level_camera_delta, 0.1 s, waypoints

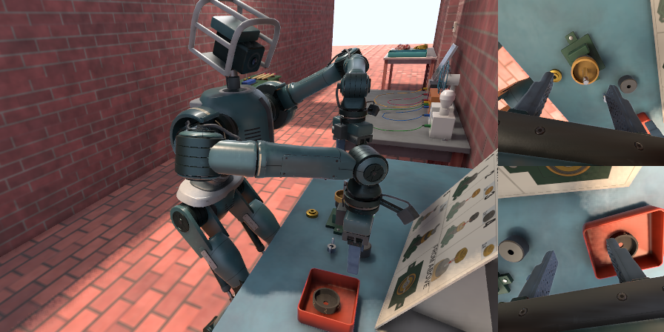R 200 453 520, 0 100 0, -44 0 -90, 66. L 256 361 791, 0 100 -1, 34 -1 -94, 69. Base. Camera 544, -2 41 91, 100 5 0

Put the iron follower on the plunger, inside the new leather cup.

R520510550500500501500 L550490580499501500500 B500500500
